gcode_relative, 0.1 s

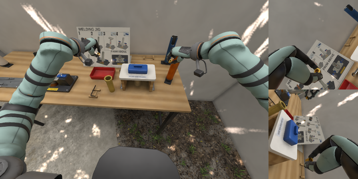R 551 -145 1070, 46 9 -89, 46 83 32, 2, tips 13 30 104, 13 50 105, 6 38 53. L 560 223 1094, 47 -1 -89, -86 25 -45, 3, tips 13 -28 104, 13 -48 105, 6 -38 52. Base. Head 5 45. Camera 144 2 1352, 61 6 -79, 8 -100 -1

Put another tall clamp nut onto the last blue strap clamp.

T1 G91 G1 X0.0 Y0.3 Z0.0 A0.0 B0.0 C0.0 S0.3
T2 G91 G1 X-0.1 Y0.9 Z0.0 A0.3 B0.1 C0.0 S0.3
M100 (base) 0.0 11.0 0.0
